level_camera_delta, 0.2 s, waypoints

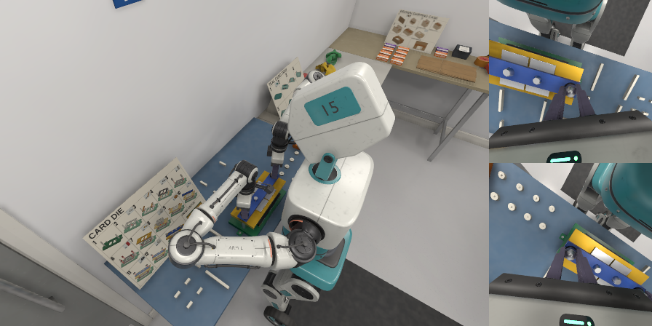R 151 882 715, 0 100 0, -16 0 -99, 27. L 17 882 512, 1 100 0, -14 0 -99, 27. Base. Camera 1896, 1 75 66, 100 -2 0

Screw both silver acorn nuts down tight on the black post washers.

R498500500500557500473 L497500499500542501473 B500500500
